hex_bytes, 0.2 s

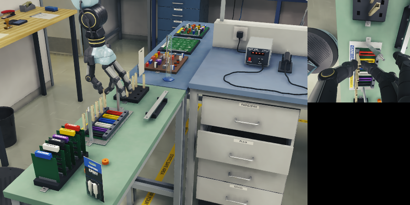R -195 615 1304, 7 100 -3, 94 -7 -33, 1, tips 0 -12 175, 30 95 176, 0 12 178, -30 94 176. Camera 1470, 0 46 89, 100 0 0

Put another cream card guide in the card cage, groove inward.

7FD80B8327EB812820FFF800800800800800800800800800800800800
